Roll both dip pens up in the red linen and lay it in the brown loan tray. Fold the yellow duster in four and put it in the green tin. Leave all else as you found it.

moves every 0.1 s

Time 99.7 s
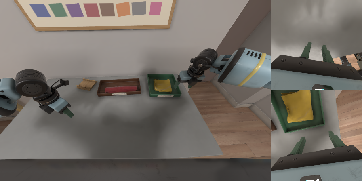C548 R574603349499598520600501500080e622541278 L415606308500600500588500453036e359548254 E500549

hold
hold
hold
hold
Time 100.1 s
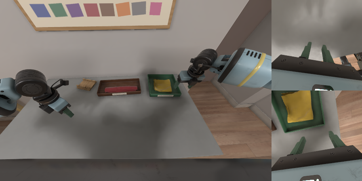C548 R574603349499598520600501500080e622541278 L415606308500600500588500453036e359548254 E500549

hold
hold
hold
hold
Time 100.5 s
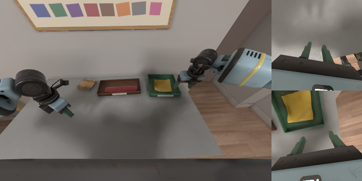C548 R574603349499598520600501500080e622541278 L415606308500600500588500453036e359548254 E500549

done
